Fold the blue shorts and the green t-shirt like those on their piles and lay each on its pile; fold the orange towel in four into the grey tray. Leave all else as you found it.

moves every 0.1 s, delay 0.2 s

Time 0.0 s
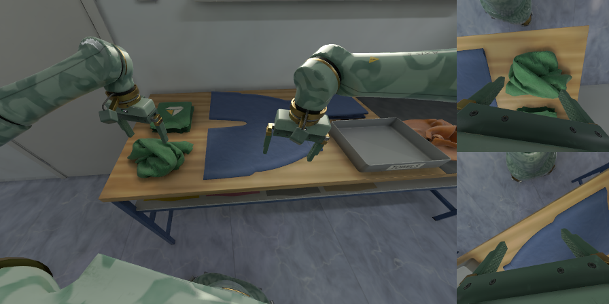C549 R542583321500600500402500521110e600514279 L437584338499600500402500522110e383545293 E513549

hold
R500499499 E491498
E467494
L500499499 E434489
R500500500 E401483
E377479
E366477
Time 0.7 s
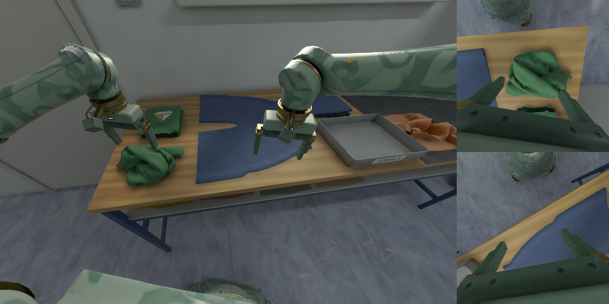C548 R532584325500600500401500510110e594515290 L425585330499600499401500511110e377545279 E507548

E370478
E389481
E421487
hold
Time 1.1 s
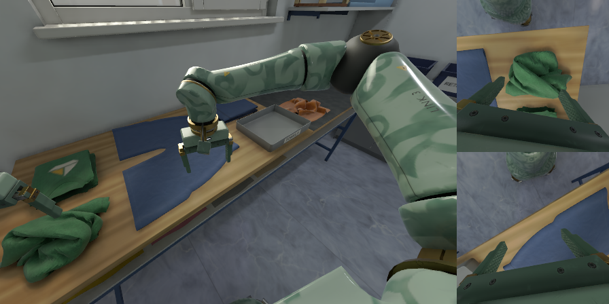C543 R479586326500600500409500458110e550517327 L385587276500600499409500459110e369547207 E476543

hold
hold
hold
hold
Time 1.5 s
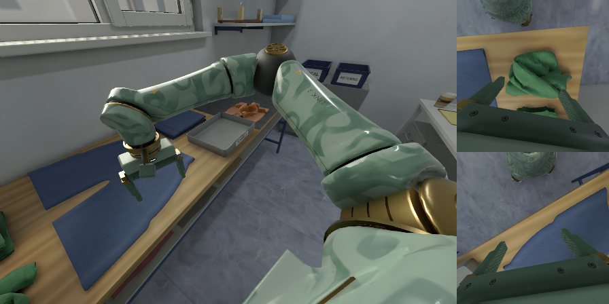C540 R454587317500600500424500436110e523518336 L377588243500600499423500436110e380548172 E460540

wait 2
B500498502
B500489509
B499476520
B499464531
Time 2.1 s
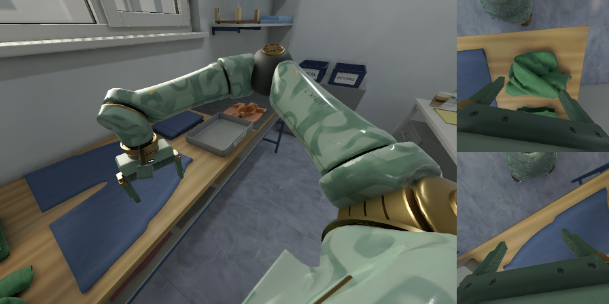C540 R454587316500600501424500435110e522518337 L377588242500600499424500435110e380548172 E460540

B500454539
B500447545
B500443548
B500443548
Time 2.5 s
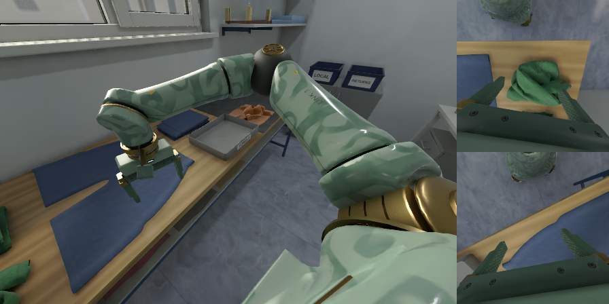C540 R454587316500600501424501435110e522518337 L377588242500600499424500435110e380548172 E460540

B501445547
L500500500 B500452541
B500461533
B500473523
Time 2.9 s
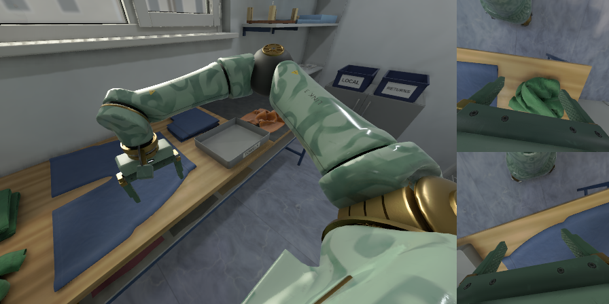C540 R453587316500600501424500435110e521518337 L377587242500600499424499435110e380548172 E460540

B500486513
hold
hold
hold
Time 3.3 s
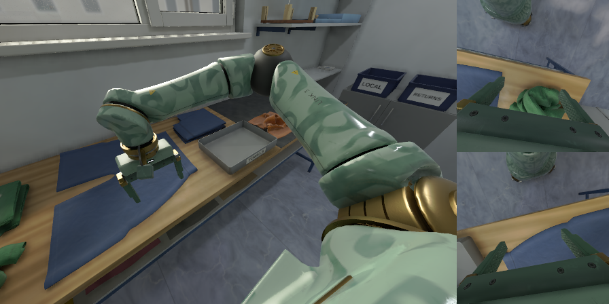C540 R453587316500600500424500435110e521518336 L377587242500600499424499435110e380548171 E460540

hold
hold
hold
hold
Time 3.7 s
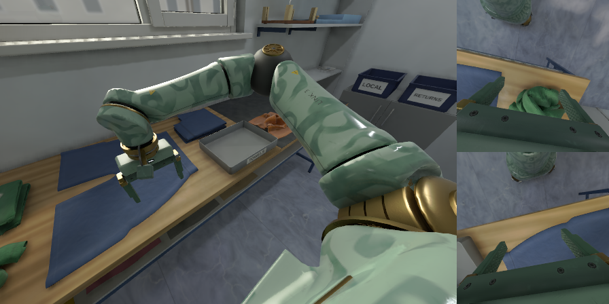C540 R454587316500600500424500435110e522518337 L377588242500600499424500435110e380548172 E460540

E510500
E534502
E568503
E598505
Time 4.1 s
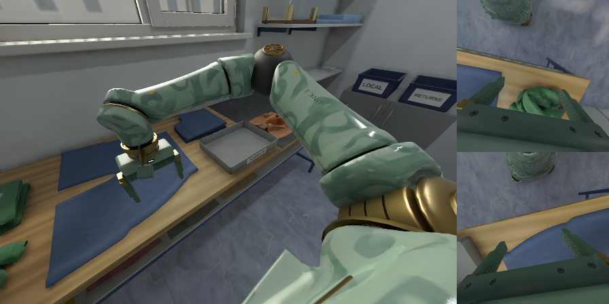C540 R454587317500600500424500436110e523518336 L377588243500600499423500436110e380548173 E460540

E616506
E615506
E596505
E562503
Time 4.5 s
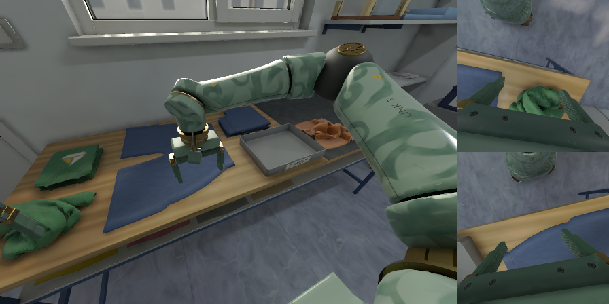C541 R487586327500600500406500465110e558517323 L389587284500600499406500466110e368548217 E480541

hold
hold
hold
hold
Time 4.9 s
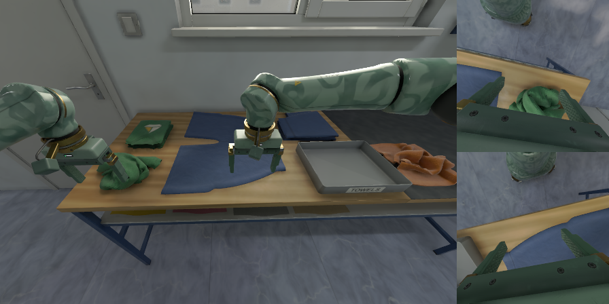C542 R520586327500600500400500498110e585517300 L413587318500600499400500498110e371548261 E499542

hold
hold
R506504505500507500497 L506504502500507500497
R511509510500515500493 L511509504500514500493
R514511512500518500500 L514511505500517500500
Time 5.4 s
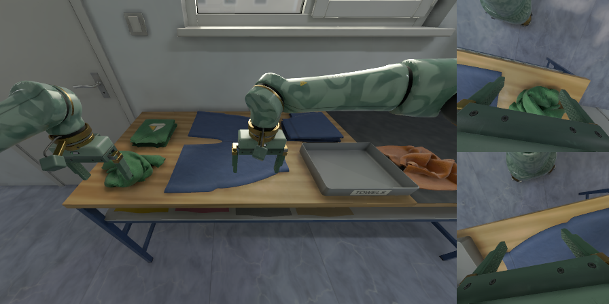C542 R521586327500600500400500500109e586517299 L414587319500600499400500500110e372548263 E500542

R514511512500517500497 L514510505500518500497
R514511512500517500500 L514510504501518500500
R514511512500518500497 L513510504501517500497
R514511512500518500500 L514510505500517500500
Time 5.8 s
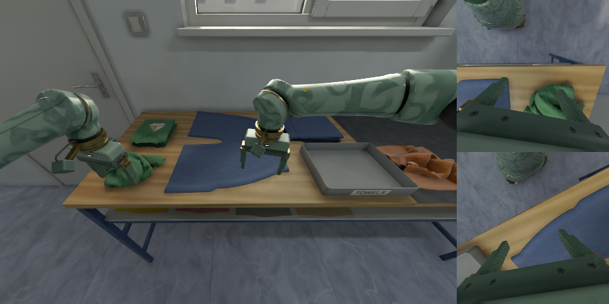C542 R527591332501600500403501525100e589520299 L420592322499600499403500526100e375551267 E500542

R513510512501517500496 L514510505500517500496
R513511512501517500500 L513511505500518500500
R514511512500517500497 L513511504500518500497
R514510512500517500500 L513510504501517500500
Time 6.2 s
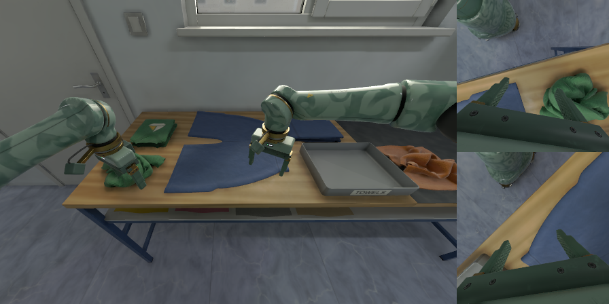C542 R533596337500600500413500550093e591524298 L426596324499600500413500550093e378556271 E500542

R514511512500518500497 L514510505501517500497e511515507
R513511511500518500500 L514510505500517500500e512516508
R513511512500517500496 L514510505500517500496
R514510512500517500500 L513510505500517500500
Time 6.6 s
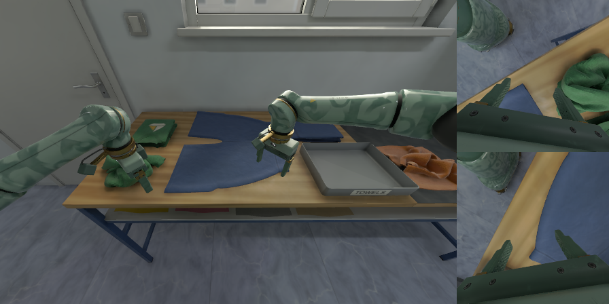C542 R539601343500600500429501571087e593528298 L432601326499600500429500571087e383561274 E500542

R514510512501517500497 L513511504500517500497
R514511512501517500500 L514511504501517500500
R514511512500518500497 L514510505501518500497
R513510512500518500500 L513510505500517500500
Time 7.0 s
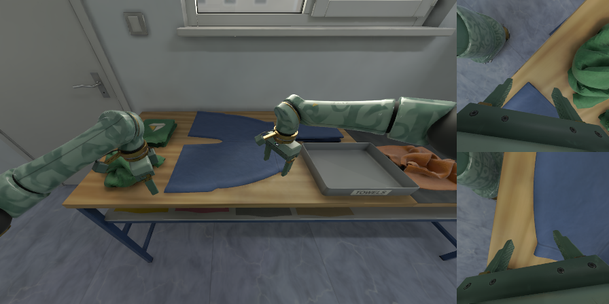C542 R545605348500600500449500586080e594531298 L438606328499600500450500586080e388566278 E500542

R513510512500517500496 L513510504500517500496
R513510512501517500500 L513511504501517500500
R513511512501517500497 L513511504501517499497e516515503
R514511512500517500500 L514510505500517499500e517515503
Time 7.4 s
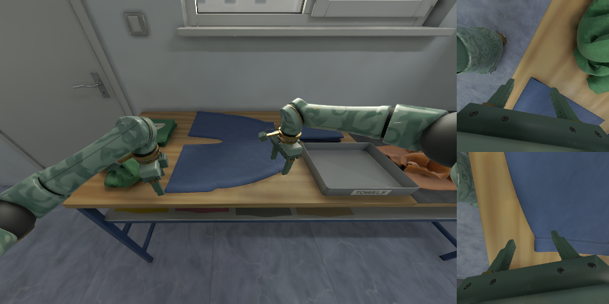C542 R550610353500600499474501596073e594535299 L443610330499600500474500596073e393571280 E500542

R513510511500516500500 L513510504500516500500
R508506507500510500500 L508506502501511500500
R503501502500504500500 L503501501501504500500
hold
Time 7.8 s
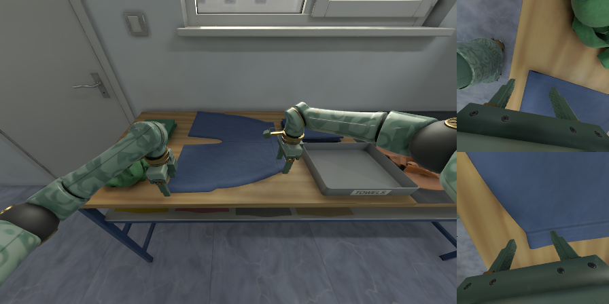C542 R556615358500600500498500600070e593539299 L449615332500600500498500600070e400577281 E500542

hold
L500500499
hold
hold
hold
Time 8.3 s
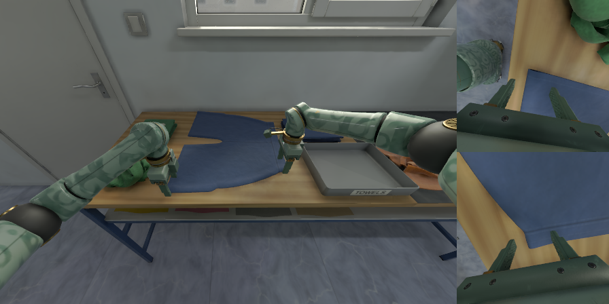C542 R556615359500600500499500600070e593540299 L449615333500600500499500600070e400578282 E500542

R500499499
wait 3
R500505500 L500505500
R500511500 L500511500
R499514499 L500514499
R499513499 L500512499500500500500
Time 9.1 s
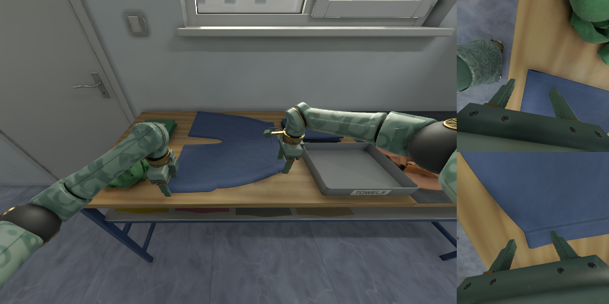C542 R556616359500600500499500600070e593540299 L449616333500600500499500600070e401578281 E500542

R500508499 L500507499
L500502500
hold
hold
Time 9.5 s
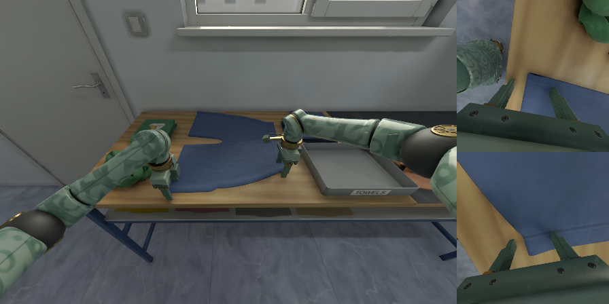C542 R556621358500600500499500600070e592543300 L449621333500600500499500600070e402581280 E500542

R500501500 L500502500
R500503500 L500503500
hold
hold
hold
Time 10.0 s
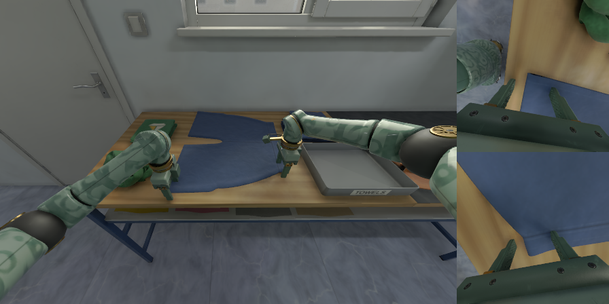C542 R556621359500600500499500600070e592544300 L449622333500600500499500600070e402582280 E500542

R500502499500500500490 L500502499500500500490
hold
L500501500499500500500
hold
R500501499499500500490 L500502499499500500490
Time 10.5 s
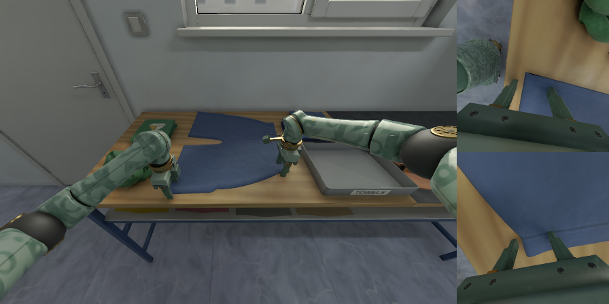C542 R556621359500600501499499600060e592544300 L449622333500600501499499600060e402582279 E500542

hold
hold
hold
R500501498499500500490 L500501499499500500490
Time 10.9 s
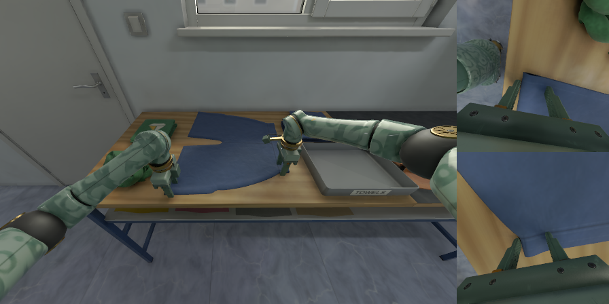C542 R556621359500600501499499600050e592544300 L449622333500600501499499600050e402582280 E500542

hold
R500501499499500500497 L500502499499500500497
hold
R500502499500500500490 L499502498500500500490
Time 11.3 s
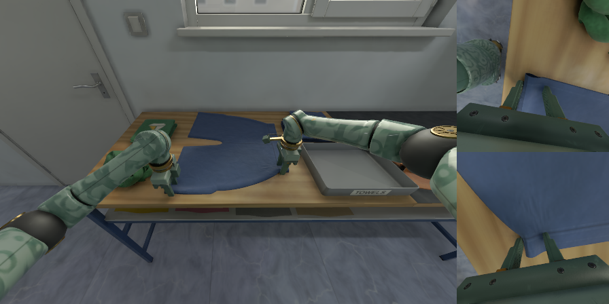C542 R556621359500600500499500600038e592544300 L449622333500600501499500600038e402582280 E500542

R501501498500500500490 L499501498500500500490
R501501498
hold
R500501499499500500490 L500502499499500501490
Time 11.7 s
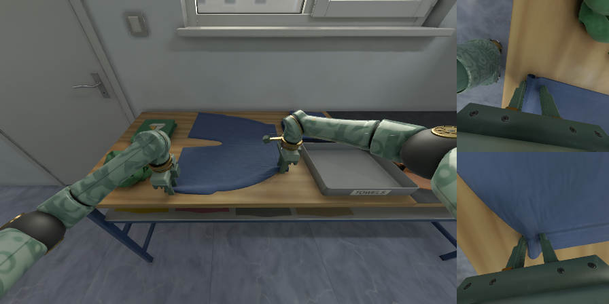C542 R556621359500600501499499600028e592544300 L449621333500600501499499600028e402582279 E500542

R500501499499500500490
hold
hold
R500501499500500499491 L500501499500500500490
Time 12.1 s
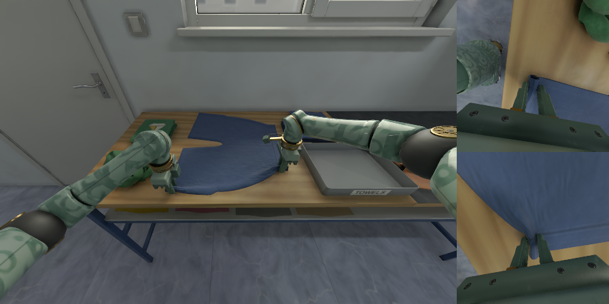C542 R556621359499600500499500600018e592544300 L449622333500600501499499600019e402582280 E500542

hold
hold
hold
R501501499499500500495 L500501500499500500493
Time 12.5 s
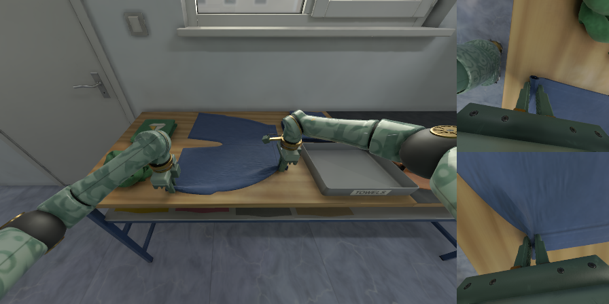C542 R556621359500600501499499600010e592544300 L449621333500600501499499600013e402582280 E500542

R501501499499500500495 L500501500499500500493
L500502499500500500494
L500502499500500500494
L500502499500499500494
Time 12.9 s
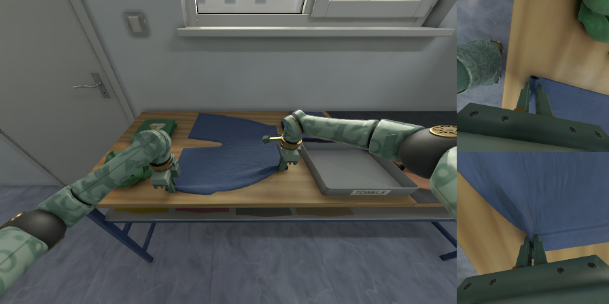C542 R556621359500600500499500600005e592544300 L449621333500600500499500600011e402582280 E500542

R501501499500500500500
hold
hold
hold
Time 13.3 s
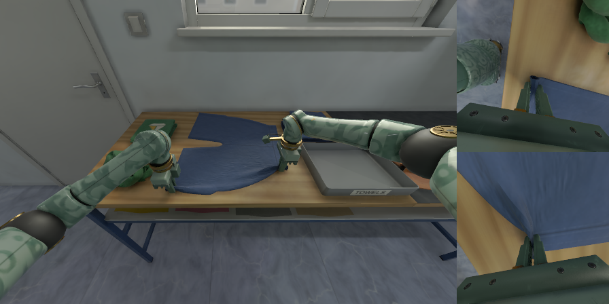C542 R556621359500600500499500600005e592544300 L449621333500600501498499600011e402582280 E500542

hold
R501496497501500500500 L500494497501500500500
R501491494503500500500 L500485494503500500500
R500487493504500500500 L500480493504501500500e492493499
R500486493504500500500 L499478493503500500500e492492500
R500487494503500500500 L500479493503500500500
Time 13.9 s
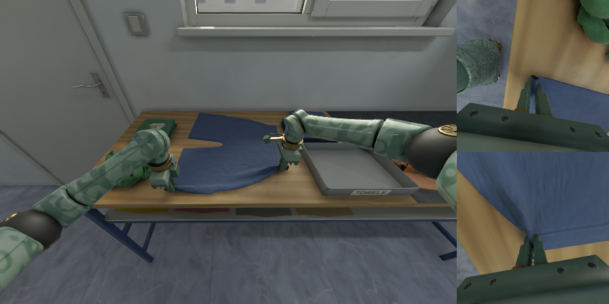C542 R556620357500600502499498600005e595542298 L449619331500600503498497600010e400580279 E500542

R500487493503500500500 L500480493503500500500
R501488486503500500500 L500482488503500500500
R501490479502500500500 L500485482502500500500
R501491476502500500500 L500486479
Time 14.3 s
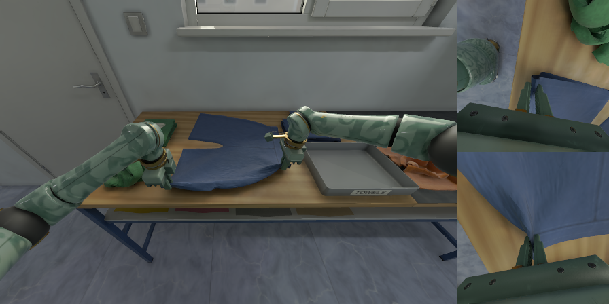C542 R556614355500600508499492600005e600539296 L449610329500600508499492600010e396576279 E500542

R500492476 L500486479501500500500
R500492477501500500500 L500487480501500500500
R501491476501500499490 L500487480501500500500
R501491476501500499500 L500486480502500500500
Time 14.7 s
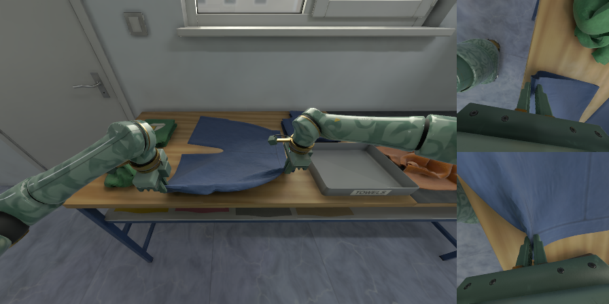C542 R556610346499599511499489599005e607536291 L449603321500599511499489599010e391571278 E500542

R500491476502500500500 L500486479e492490497
R500492476 L500487480501500500500
R501491477501500500500 L500487480501500501500
R501491477501500500500 L500486480501500501500
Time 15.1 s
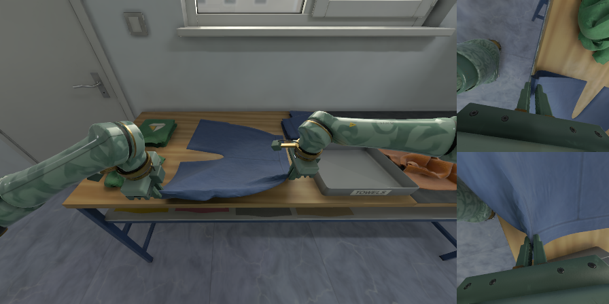C542 R556607336500599514499486599005e613533287 L449598313500599514499486599010e387566276 E500542

R500491476502500500500 L500486479501500500500
R500491476 L500487479501500500500
R500492478501500500500 L499488481501500500500
R500495487 L499492488
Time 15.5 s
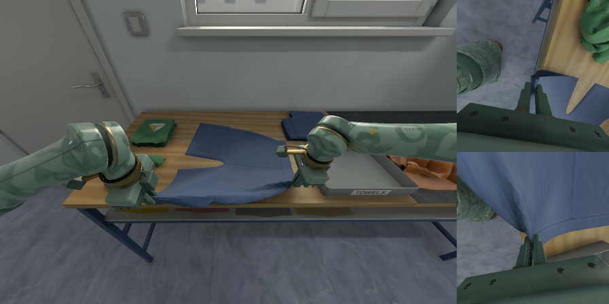C542 R556603326500599516499484599005e618532282 L449592304500599516499484599010e383560276 E500542

R501498495 L500497496
L500499500500500500500
R500500500
hold
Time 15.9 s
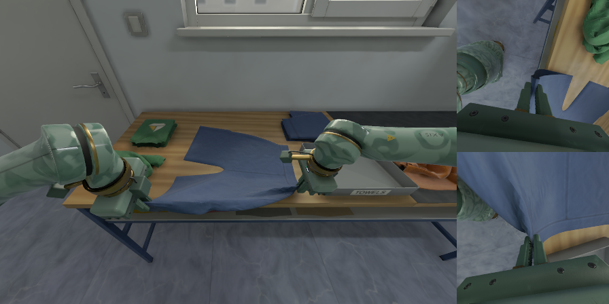C542 R557601321499599517499483599005e620531279 L449589299500599517499483598010e382556276 E500542

hold
hold
hold
hold
hold
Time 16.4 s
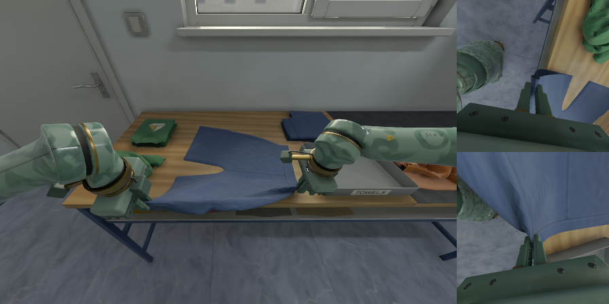C542 R557601321499599517499483599005e620531279 L449589299500598517499483598010e382556275 E500542

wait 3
R500496504 L500490509
R500493509 L500481519
R500491512 L500478523e508489511
R500491511 L500478522e506487510
R500491511 L500478522e504481509
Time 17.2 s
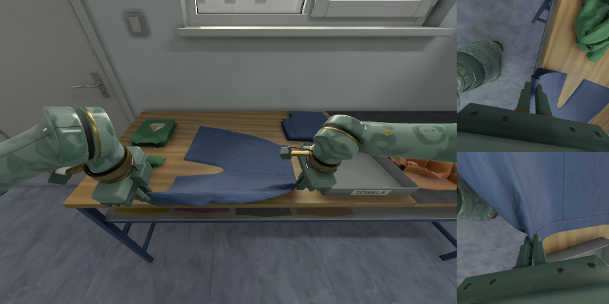C542 R556599323499599517499483599005e619530280 L449584305500599517499483599010e383554277 E500542

R500492510501500500500 L500479521
R500495507 L500487513
L500495504
hold
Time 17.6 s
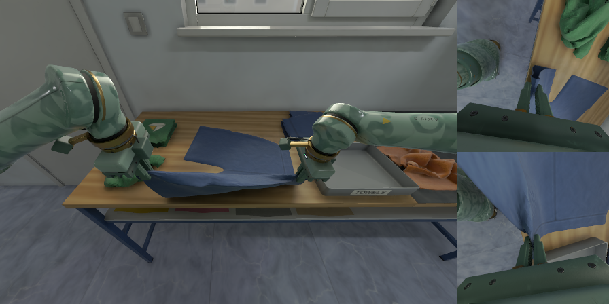C542 R556596328499599517499483598005e618529281 L449575314500599517498483599010e385547281 E500542

hold
hold
hold
hold
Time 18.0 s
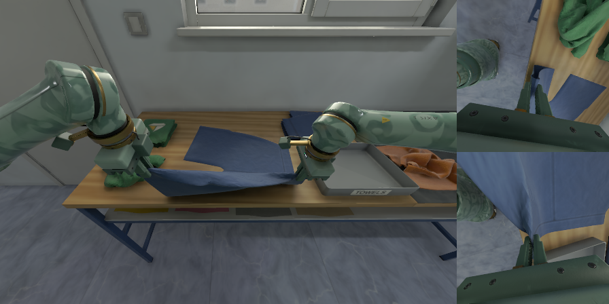C542 R556596328499598517499483598005e618528281 L449575314500598518499482598010e386546282 E500542

B501500499
B504501498
B507501497
B510501496
